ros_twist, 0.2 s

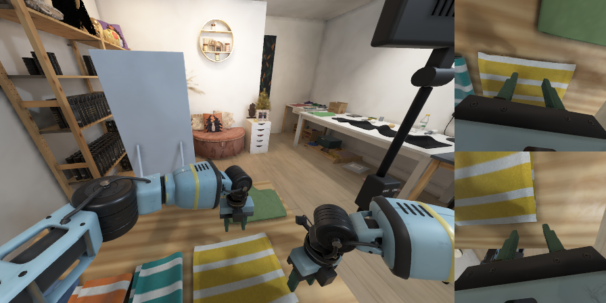R 421 -166 387, -5 13 -99, 38 -91 -14, 50. L 567 18 391, 0 1 -100, 21 -98 -1, 50. Base. Head 6 26. Camera 190 9 877, 90 9 -44, 10 -100 0

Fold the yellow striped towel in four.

right_twist: {linear: {x: -0.021, y: -0.015, z: -0.006}, angular: {x: 0.03, y: 0.04, z: -0.32}}
right_gripper: {position: 0.050}
left_twist: {linear: {x: 0.009, y: -0.032, z: -0.004}, angular: {x: 0.01, y: 0.02, z: 0.30}}
left_gripper: {position: 0.050}
cmd_vel: {linear: {x: 0.000, y: 0.000}, angular: {z: 0.00}}
head: {pan: 0.00, tilt: 0.00}
